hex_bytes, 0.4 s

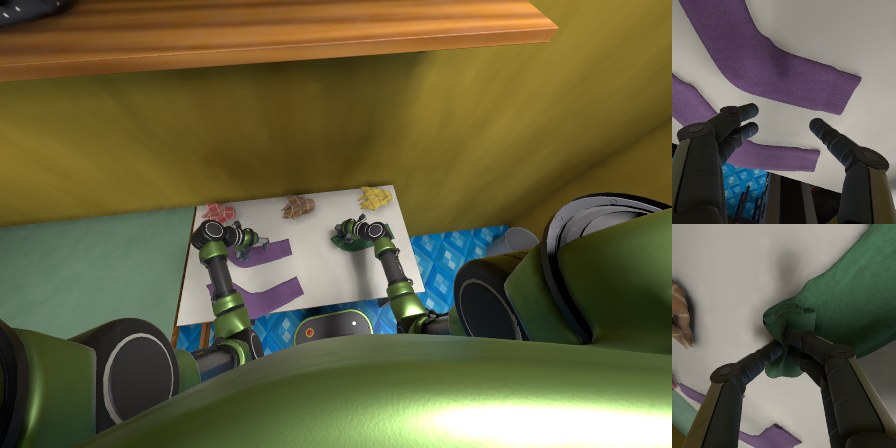R 27 903 405, -32 93 20, 78 38 -50, 0, tips 0 -9 145, 12 8 146, -12 6 147. L -315 833 302, 1 100 0, 89 0 45, 56, tips 0 37 145, 12 -36 146, -12 -36 146. Base. Head -11 63. Camera 945, 0 89 45, 100 0 0

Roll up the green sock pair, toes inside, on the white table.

7F28976E49CF72667DFF98008008008008008008008008008008008008008008008D8800800800800800800800800800800800800800800
